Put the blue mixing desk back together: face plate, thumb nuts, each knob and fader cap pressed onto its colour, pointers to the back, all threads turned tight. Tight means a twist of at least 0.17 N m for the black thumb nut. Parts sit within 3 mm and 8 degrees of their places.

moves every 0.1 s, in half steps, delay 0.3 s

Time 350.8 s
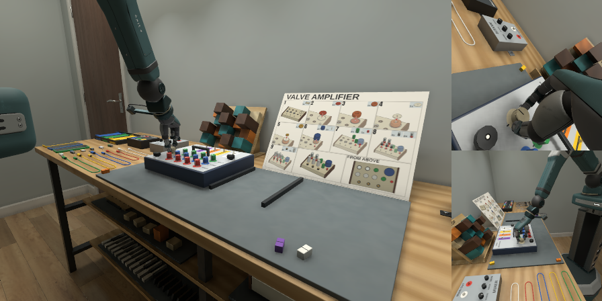C513 R449544458501600503528496596011t515528624i515564625m506545562e430420380

Ri500503500
Rt500499500i500503500m500499503
Rm500498507
R502500501495500501500i500502500m500499508
R507496504472500509500m500499507
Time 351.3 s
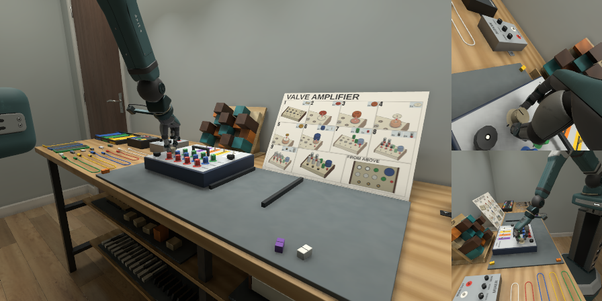C513 R449544458501600503528496596017t515524624i515567625m506545562e430420380

R514492508446502517500m500500505
R516490509432502521500t501499500m500500502
R515490506435502520500m500500502
R505492499458502512500
R497496494m500500502
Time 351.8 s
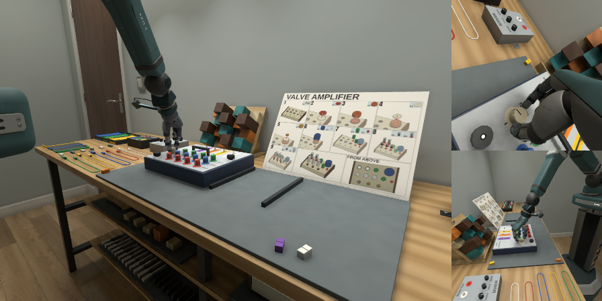C513 R450544458495598483528518594017t515524624i515570625m506543572e431422381

R489498498497498501500
R487498506500496500500
R484500507500496500500
R484500504
R487500502500498500500
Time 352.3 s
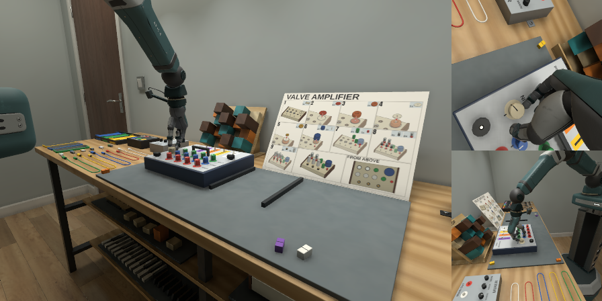C513 R450542457486587453526549583018t515523624i515571626m506543574e433432387

R491500499
hold
hold
hold
hold
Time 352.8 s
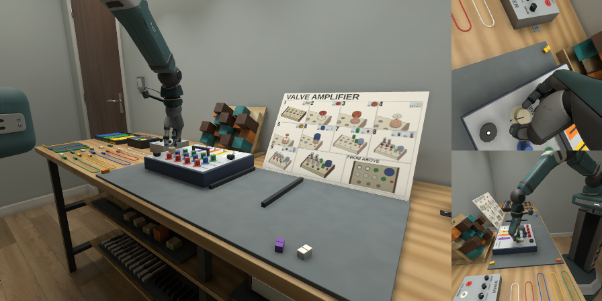C513 R447542458487587453523549584018t515523624i515570625m506543574e431432387

R498500499
R497500498500498500500
hold
hold
hold
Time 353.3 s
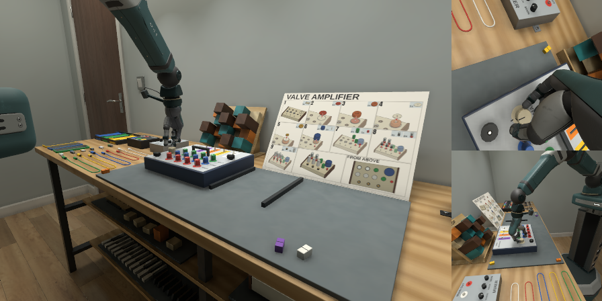C513 R447542458487587453524549584018t515523624i515570625m506543574e431432387

R499500506
R498498508503500499500
R497492505505500499500
R498484499508500498500
R499480497508500498500
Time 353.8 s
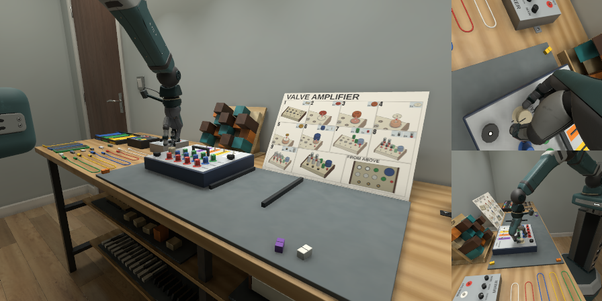C513 R446542459487587453523549584018t515523624i515570625m506543574e431432387

R501484498
R500490500
hold
R500500500
hold
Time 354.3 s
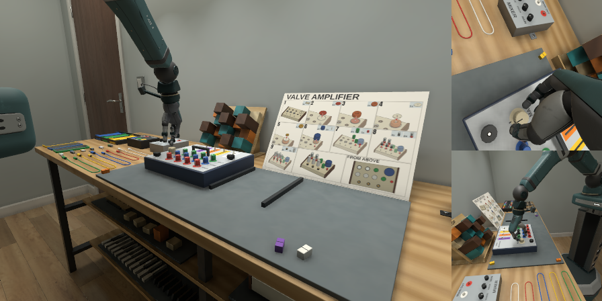C513 R446538459488590458523544587018t515523624i515570625m506543574e430427385

Rt500505500i500495500
R501500498505500499500
R502500497512500495500i500495500
R503500495516500496500t500504500i500494500
R503502495519500495500t499503500i500495500
R505502496525502494500t499504500i500494500
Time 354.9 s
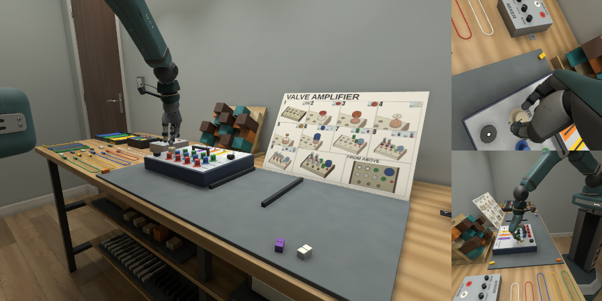C513 R446538459490592461524540588012t516528624i515566626m506543574e430425384

R506504494527502493500t500504500i501494500
R504504493530502492500t500504500i501494500
R504504493530500492500t500504500i501494500
R505504491528500491500t500504500i500494500
R504504493527502493500t500504500i500494499
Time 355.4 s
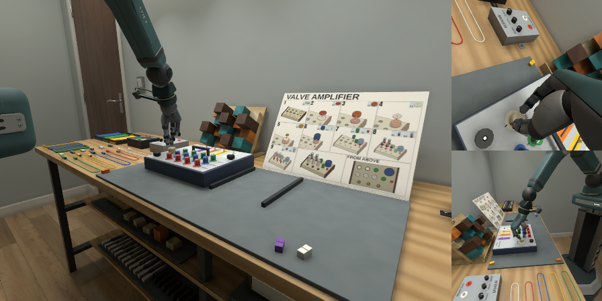C513 R448539458495599484527517595002t515533624i516558626m506543574e430419380

R503504495522502494500t500504500
R503504495517500494500t500504500
R504504498511500497500t500504500
R503506499t500505500
R500510500t500503499i500498499
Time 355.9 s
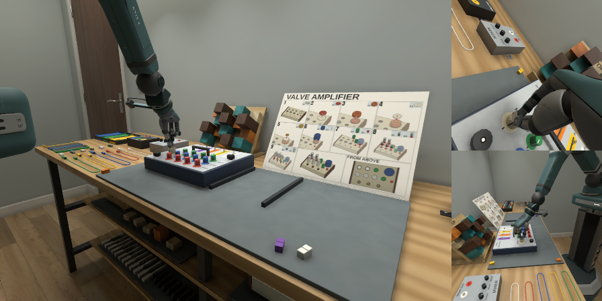C513 R449540458501600505528495596000t515538624i517551625m506543574e430417378

R498514499500500500500t500506498i501493498m500500498
R500522500t501510496i502488496m500500497
R500528500t502512495i503485494m500500497
R500530500m500500497
R500532500i502486495m500500497
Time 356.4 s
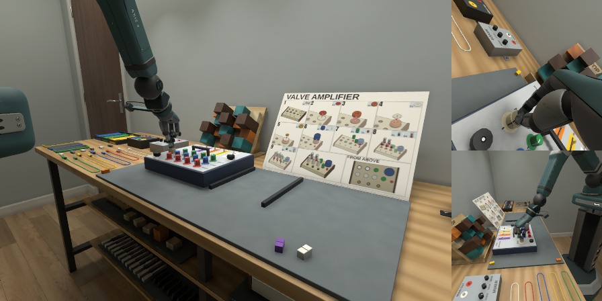C513 R449541458502600509528491596000t515541624i517552626m506543573e430417378

Rm500500497
R500532500t501510497m500500497
Rm500500497
Rt503510497m500500497
Rm500500497
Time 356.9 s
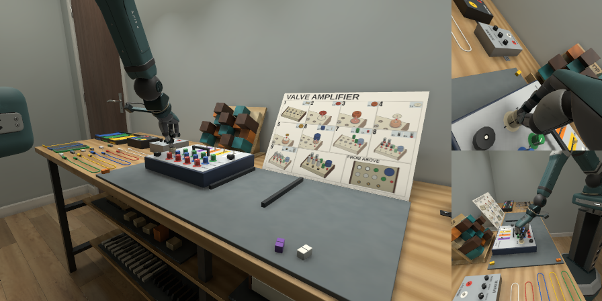C513 R449541458502600509528490595000t514543623i517551626m506543569e430418379

R503528499t503509497
R504512498t503502499i501493497m500500501
R503494495t502490501i499507500m500500506
R510480483498500499500t501482502i498517500m500499507
R522468467499502497500t501483501i499518500m500500506
R539474442499504495500i499514500m500501505
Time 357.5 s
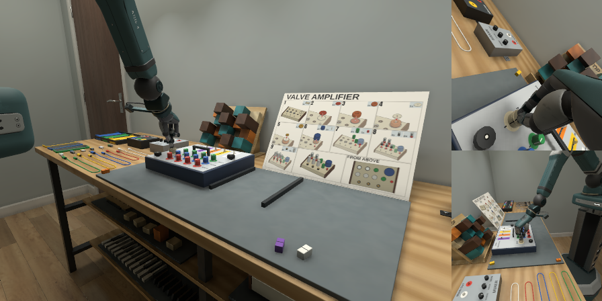C513 R449541458502600509528491596000t514543623i517552626m507543565e430418379

R553486422498506492500m500500502
R559496412498508492500m500501502
R560504410498510492500
R563508409496510491500
R563508409495510493500
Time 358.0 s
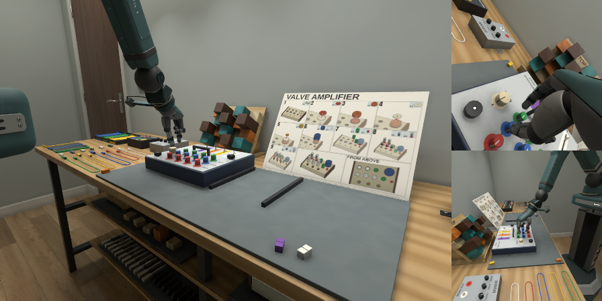C513 R458536444507599507531491595017t515524624i515570625m507543574e434409369

R564506407495512493500
R564506407495512493500
R565506408495514493500
R566508407495514493500
R565508406493514491500
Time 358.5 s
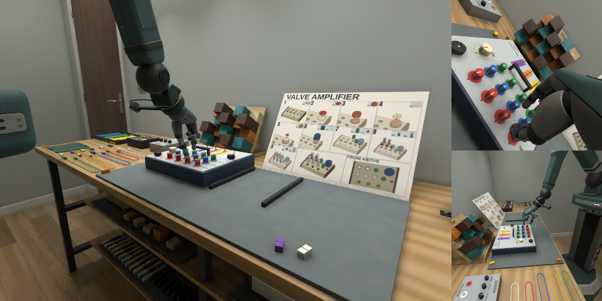C513 R472537422514599504539491592018t515524624i515570625m507544574e440406363

R565506406493516491500
R565506406493516491500
R566508407493518491500
R566508407492518493500
R566508407492518493500
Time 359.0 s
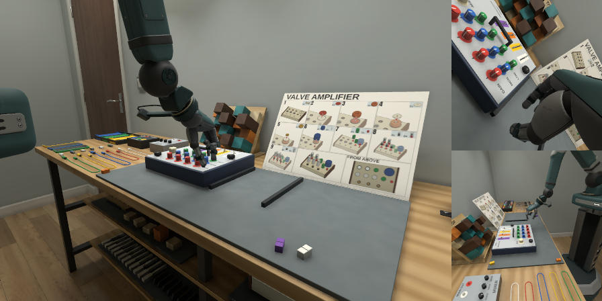C513 R490539395522598497551492585018t515524624i515570625m507544574e451404352

R565506406492518493500
R565506406491518495500
R566508404491518495500
R566508404491518495500
R565508406491518495500
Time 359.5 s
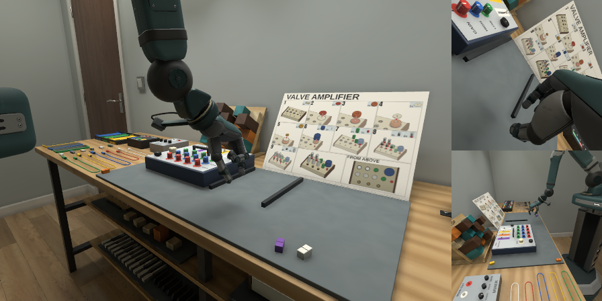C513 R507541370526596487564493576018t515524624i515570625m507544574e461406341

R565510406491516495500
R562516411491514495500
R556522421492512498500
R537526445495508497500
R520526470497504498500
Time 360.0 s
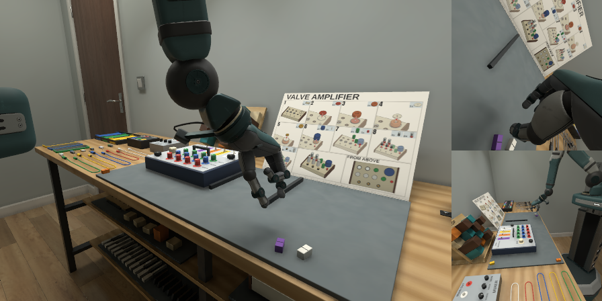C513 R522543348527594477574495567018t515524624i515570625m507544574e468408332

R508516486
R503506495
hold
hold
R503522499
